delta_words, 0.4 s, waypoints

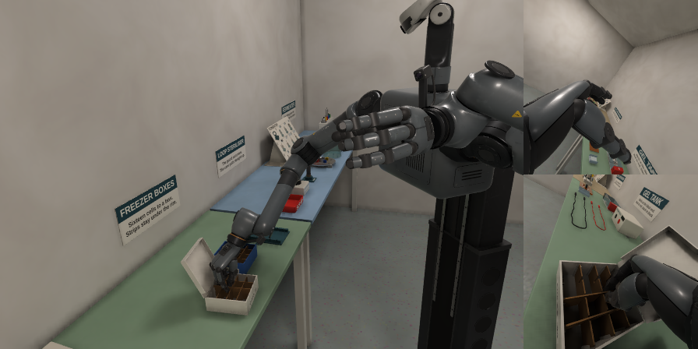R -163 713 956, 1 99 -11, -80 -6 -59, 0, tips 17 42 123, 24 52 124, 6 45 64, -14 42 56. L 107 123 488, -98 17 7, 10 24 96, 96, tips 17 13 122, 29 -106 123, 6 -107 125, -18 -107 121. Camera 757, -2 33 94, 100 7 0

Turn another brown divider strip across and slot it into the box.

R down 1 tipaway 0t500497500i500502500m500500500r500500500 L right 0 tipaway 0
